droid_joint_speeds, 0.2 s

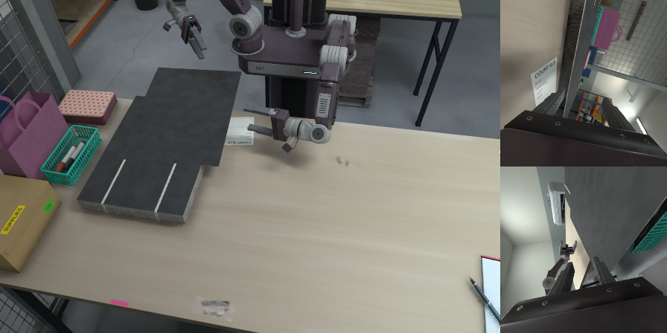R joints 103 33 120 34 92 -82, 174 -349 903, 72 60 -34, -17 -32 -93, 44. L joints -3 72 62 79 94 -42, 483 -91 863, -24 -97 -8, 3 -9 100, 84. Torso joints 513. Camera 1551 171 1891, -63 -16 -76, -20 98 -4

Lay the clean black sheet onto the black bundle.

[-0.63, -0.56, -0.15, 0.13, -0.22, 0.09, 0.60, 0.13, -0.18, 0.29, -0.09, 0.05, -0.12, 0.24, 0.000]
